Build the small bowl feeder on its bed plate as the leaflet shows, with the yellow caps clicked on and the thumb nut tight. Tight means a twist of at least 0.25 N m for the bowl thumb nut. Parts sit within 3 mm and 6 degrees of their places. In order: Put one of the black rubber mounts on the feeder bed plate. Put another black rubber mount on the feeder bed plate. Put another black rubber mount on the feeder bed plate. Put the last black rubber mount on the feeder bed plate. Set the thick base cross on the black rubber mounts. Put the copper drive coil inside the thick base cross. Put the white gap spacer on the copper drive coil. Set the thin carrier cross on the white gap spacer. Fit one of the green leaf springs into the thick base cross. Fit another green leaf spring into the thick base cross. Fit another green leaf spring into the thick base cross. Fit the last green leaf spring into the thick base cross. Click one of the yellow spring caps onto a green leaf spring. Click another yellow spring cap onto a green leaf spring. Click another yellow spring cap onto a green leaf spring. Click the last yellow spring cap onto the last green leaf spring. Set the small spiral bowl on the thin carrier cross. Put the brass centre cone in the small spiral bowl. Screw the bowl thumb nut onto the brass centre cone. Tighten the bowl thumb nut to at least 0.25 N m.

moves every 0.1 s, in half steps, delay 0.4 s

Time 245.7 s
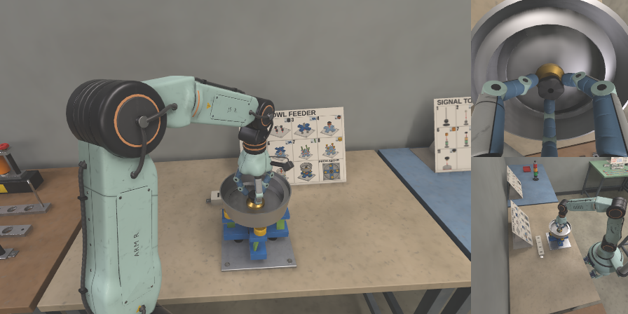C533 R506631403500600499421499439038t500474647i524514647m476513647e457539338

Rt500528484i465480476m535480475
Ri465480476m535480475
R500498498500524500500t500527484i465479475m535480474
R500498498500568500500t500528484i464479474
R500498498500600500500m536479473
R500498498500610502500t500530482i461479471m537478471
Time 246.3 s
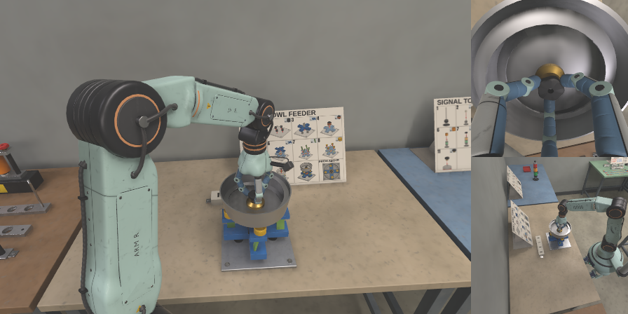C533 R506631403500600499421499439032t500478646i522513646m479512646e457539338

R500498498500610502500
R500498498500610500500
R498498498500610500500
R498498498500610502500
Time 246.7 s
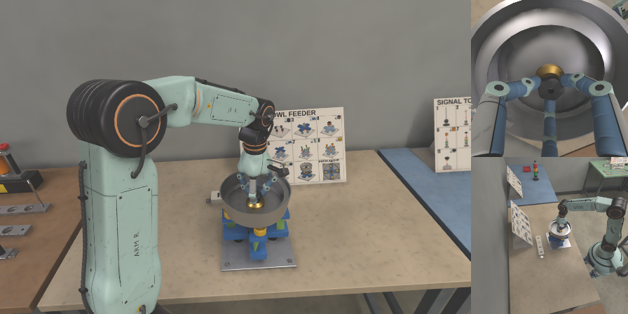C533 R507631402500600499402499478031t500478646i522512646m480512646e457539338

R498498500502612502500
R498498500500610500500
R498498500500610500500
R498498500500610502500
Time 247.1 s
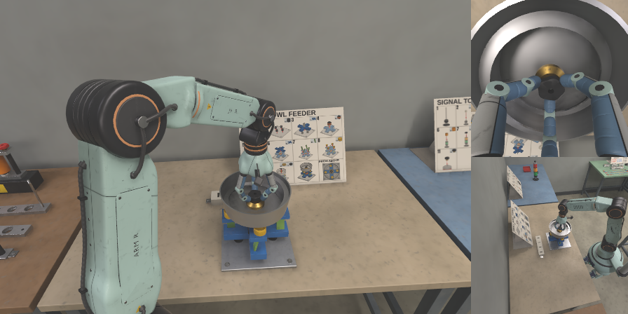C533 R507631402499600500418499557031t500478645i522513646m480512646e457539338

R498498500502612502500
R498498502502612500500
R498498502500610500500
R498498502500610502500
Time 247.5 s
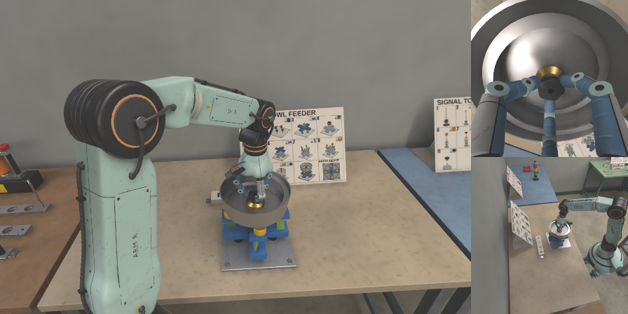C533 R506631402499600500486500599031t500478645i522513646m479512646e456538337

R500498502502610502500
R500498502502610500500
R500498502500610500500
R500498502500610502500
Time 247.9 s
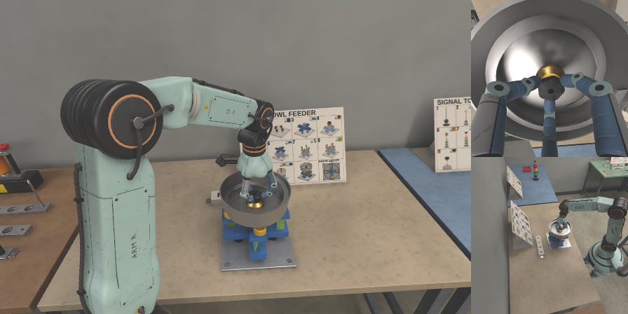C533 R506632402500600501564499577031t500478645i522513646m479512646e456538337

R500498502502610502500
R502498502502610500500
R502498502500612500500
R502498502500610500500
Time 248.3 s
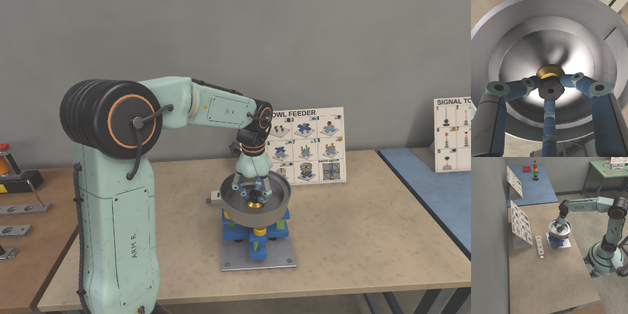C533 R506632402501600501600499505031t500478645i522513646m479512646e456538337

R502498500500610500500
R502498500502612500500
R502498500502610500500
R502498500500608502500
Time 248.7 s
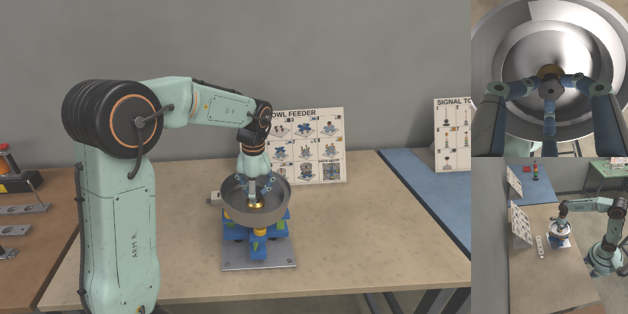C533 R506632402501600500571499430031t500478645i522513646m479512646e456538338

R502498500500586502500
R500498500500542500500
hold
hold
